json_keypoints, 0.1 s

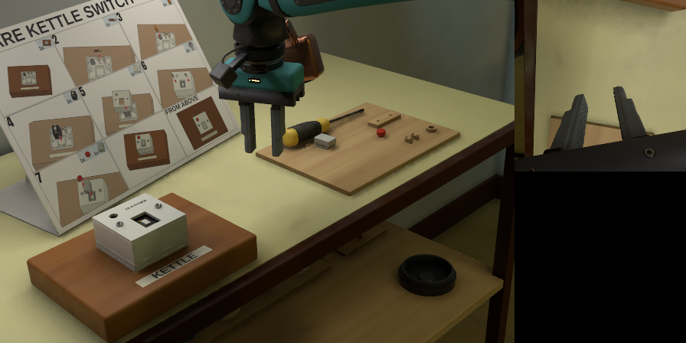R 648 -74 101, 0 1 -100, 92 38 0, 31. Camera -66 643 577, 64 -62 -46, -72 -70 -5
{"arm": {"points": [648.4, -74.6, 220.7, 624.9, -83.3, 100.6, 671.8, -64.0, 100.8]}}

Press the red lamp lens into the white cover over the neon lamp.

{"arm": {"points": [648.2, -147.9, 210.5, 625.1, -158.0, 90.5, 671.2, -136.9, 90.5]}}
